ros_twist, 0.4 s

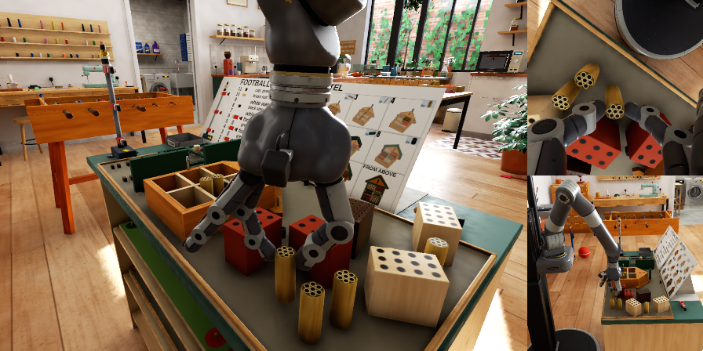R 412 -148 100, -2 4 -100, -44 90 4, 22, tips 0 -24 176, 30 110 169, 0 21 178, -30 111 169. Camera 186 -328 309, 67 65 -36, 69 -72 0

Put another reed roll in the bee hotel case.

twist: {linear: {x: 0.000, y: 0.000, z: 0.025}, angular: {x: 0.00, y: 0.00, z: 0.00}}
gripper: {position: 0.007}
thumb: {thumb_x: 0.000, thumb_y: -0.005, thumb_z: 0.001}
index: {index_x: 0.000, index_y: 0.010, index_z: -0.009}
middle: {middle_x: 0.000, middle_y: 0.010, middle_z: 0.003}
ring: {ring_x: 0.000, ring_y: 0.009, ring_z: -0.009}
